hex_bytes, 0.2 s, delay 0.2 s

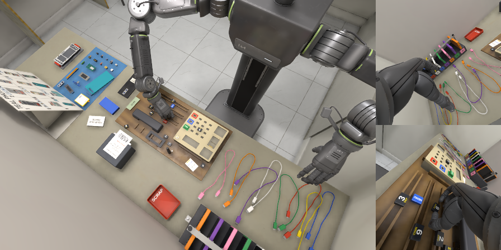R -129 899 407, 0 100 0, 69 1 -72, 18, tips 14 18 90, 14 60 91, 5 37 62, -8 34 56, -18 33 50. L 346 609 106, 0 100 0, 58 0 81, 81, tips 13 10 103, 18 -89 104, 3 -90 105, -11 -90 102, -24 -88 86. Base. Camera 1738, -3 93 36, 100 3 0

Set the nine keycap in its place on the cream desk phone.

800800800800800800E3D8008008008027DA801800800800800800800800800800800800800800800800000800800800800800800800800800800800800800800800800800800
